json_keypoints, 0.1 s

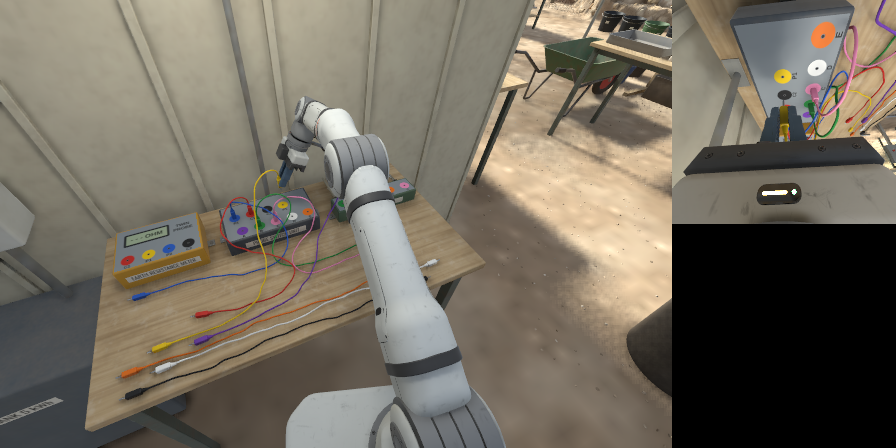R 749 237 156, -14 45 -88, -95 -31 -1, 12. Base. Camera 4 143 732, 69 -7 -72, -9 -100 0
{"arm": {"points": [766.0, 183.5, 261.4, 764.4, 242.3, 155.6, 734.0, 232.4, 155.4]}, "base": [0.0, 0.0, 0.000]}

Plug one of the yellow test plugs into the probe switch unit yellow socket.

{"arm": {"points": [767.4, 178.2, 224.1, 759.1, 238.5, 120.2, 740.1, 232.3, 120.1]}, "base": [0.1, 0.0, 0.000]}
